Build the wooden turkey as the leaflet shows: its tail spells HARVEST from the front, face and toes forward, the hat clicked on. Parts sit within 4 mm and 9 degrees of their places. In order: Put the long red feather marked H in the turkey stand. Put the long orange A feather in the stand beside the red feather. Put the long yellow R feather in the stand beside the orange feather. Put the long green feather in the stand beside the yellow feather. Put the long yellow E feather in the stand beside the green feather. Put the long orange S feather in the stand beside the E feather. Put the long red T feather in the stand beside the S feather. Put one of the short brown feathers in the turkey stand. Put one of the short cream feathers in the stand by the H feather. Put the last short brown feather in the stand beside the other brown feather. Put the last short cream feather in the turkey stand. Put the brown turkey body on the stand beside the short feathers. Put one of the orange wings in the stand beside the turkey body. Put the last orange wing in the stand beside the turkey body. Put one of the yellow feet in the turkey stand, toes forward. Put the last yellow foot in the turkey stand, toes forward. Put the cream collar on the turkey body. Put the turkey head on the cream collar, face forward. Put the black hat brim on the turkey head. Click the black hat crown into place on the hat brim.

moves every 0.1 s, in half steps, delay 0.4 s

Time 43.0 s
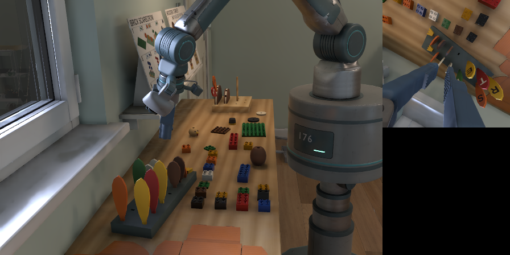C519 R475593516482597518492517402019e553478550

R478512402488518509500
R479512416491512506500
R481512435495506504500
R485512451496504502500
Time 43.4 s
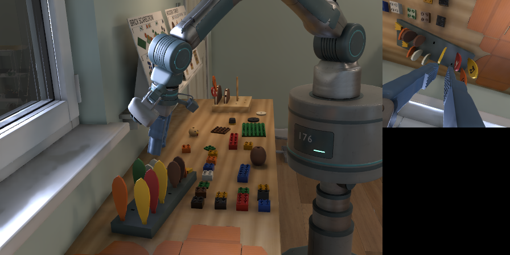C519 R470595493477597512473506404019e551489539

R491510469
R493508484
R497504493
hold
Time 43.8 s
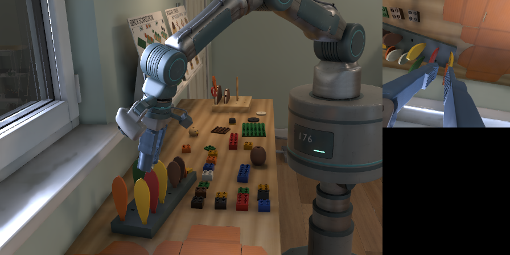C519 R466598478476596510467502406019e548502532

hold
hold
hold
hold
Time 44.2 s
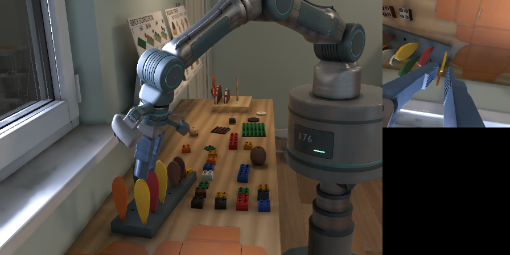C519 R465600476475596510467501406019e548506530

R501496506
hold
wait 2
R502506504
R499514506
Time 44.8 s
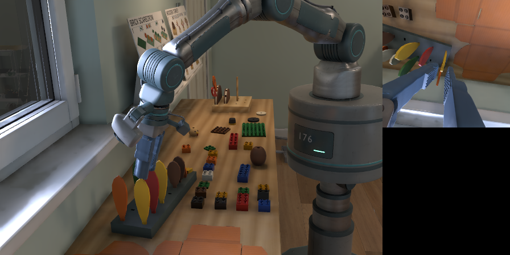C519 R465600476475596509467501406019e548505530

R495528509
R491536506
R493540507
R495534509
R496522510
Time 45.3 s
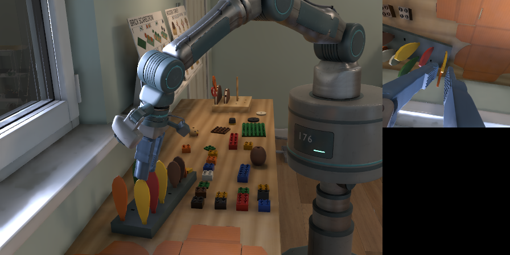C519 R464602477475596510467501406019e547507530

R499514509
hold
hold
hold
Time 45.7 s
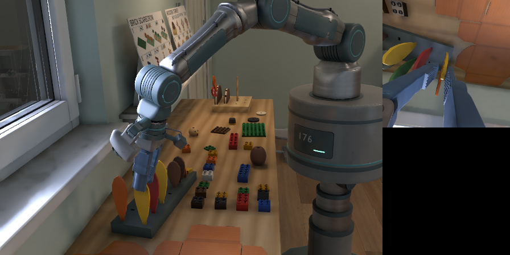C519 R462610478475596510467501406019e545511530

hold
hold
R503498502500500500481
hold
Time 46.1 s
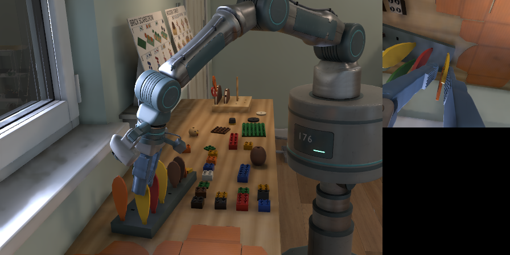C519 R462611479475596509467501406019e545511530

hold
hold
hold
hold
hold
